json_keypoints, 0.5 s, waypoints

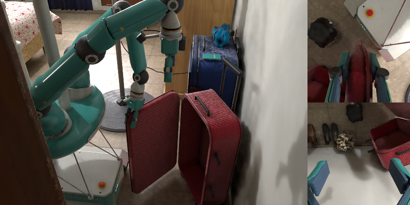R 551 -162 959, 0 0 -100, 0 100 0, 96. L 356 20 575, -21 -27 -94, -77 64 -1, 31. Camera 615 -963 1420, -12 80 -58, 99 14 -1
{"right": {"points": [551.4, -161.8, 1079.5, 551.2, -219.7, 959.4, 551.2, -103.7, 959.5]}, "left": {"points": [380.8, 52.5, 688.1, 336.5, 36.0, 575.0, 375.5, 3.7, 575.7]}}

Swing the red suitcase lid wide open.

{"right": {"points": [551.5, -161.7, 1079.5, 551.4, -219.7, 959.5, 551.4, -103.7, 959.5]}, "left": {"points": [340.8, 99.7, 687.8, 293.8, 93.1, 575.1, 322.9, 55.5, 575.2]}}
